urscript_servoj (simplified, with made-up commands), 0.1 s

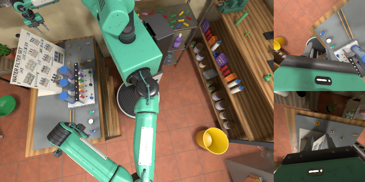R joints 78 79 -71 91 -92 97 -84, 531 -588 1092, 0 -1 -100, -100 -9 0, 43. L joints 92 63 -82 124 -83 98 89, 463 281 1129, -1 0 -100, 46 -89 0, 50. Torso joints 713. Base. Camera 190 402 1836, -12 -29 -95, -90 43 -1
right: servoj([1.3581, 1.3811, -1.2442, 1.5893, -1.6142, 1.6915, -1.4591])
right: rq_move(155)
left: servoj([1.6143, 1.0917, -1.4286, 2.1645, -1.4472, 1.7101, 1.5608])
left: rq_move(140)
set_torso([0.713])
set_base([0.000, 0.000, 0.0000])

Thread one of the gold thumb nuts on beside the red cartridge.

right: servoj([1.2918, 1.3688, -1.2689, 1.5386, -1.6316, 1.5995, -1.6443])
left: servoj([1.6150, 1.0917, -1.4281, 2.1648, -1.4462, 1.7107, 1.5612])
set_base([0.000, 0.000, 0.0002])
